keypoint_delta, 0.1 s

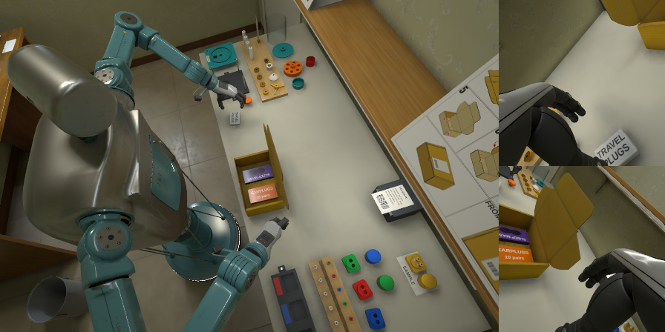R -34 791 167, 9 99 11, 61 -14 78, 72, tips 15 3 124, 21 90 126, 4 90 125. L -191 892 760, 0 100 0, -100 0 -2, 70, tips 15 -4 124, 21 -89 126, 4 -89 125. Base. Camera 993, -11 88 45, 99 13 0

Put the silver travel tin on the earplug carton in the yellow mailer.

R500500500497501497503499504t500500500i500499500m500500500 L498529500496499500505499500t500501500i500499500m500501501 B500500500
